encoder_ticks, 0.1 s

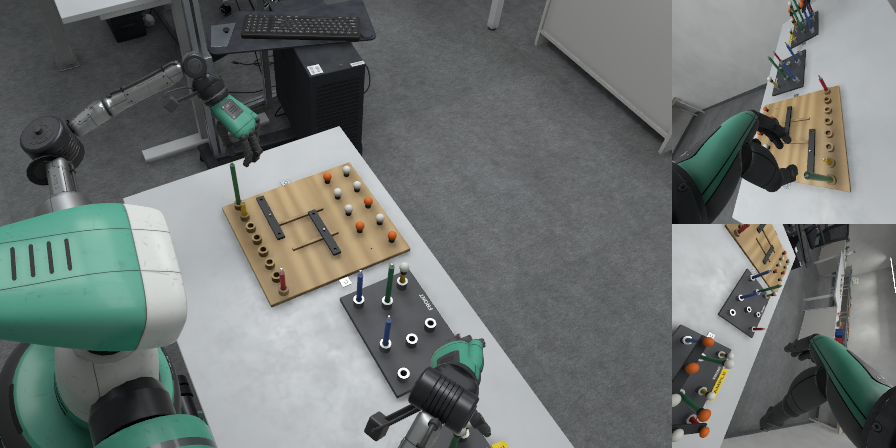R joints -2 114 39 103 121 -64 -57, 540 -309 329, 46 -27 -84, 31 94 -13, 96, tips 15 -12 123, 21 106 124, 4 106 125, -13 107 122, -28 104 102. L joints 86 94 -57 95 124 -83 -56, 450 434 197, 0 0 -100, -50 87 0, 32, tips 15 -23 124, 24 -71 126, 6 -70 125, -10 -40 66, -21 -39 59. Torso joints 152. Base. Camera 180 -571 1211, 29 56 -78, 89 -45 1
2030,3343,2494,3217,3426,1325,1400,96,15,-12,123,21,106,124,4,106,125,-13,107,122,-28,104,102,3026,3113,1396,3130,3454,1099,1410,32,15,-23,124,24,-71,126,6,-70,125,-10,-40,66,-21,-39,59,152,0,0,2048

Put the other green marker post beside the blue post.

2029,3345,2494,3216,3427,1326,1399,96,15,-12,123,21,106,124,4,106,125,-13,107,122,-28,104,102,3011,3146,1381,3113,3474,1097,1357,32,15,-23,124,24,-71,126,6,-70,125,-10,-40,66,-21,-39,59,152,0,0,2048
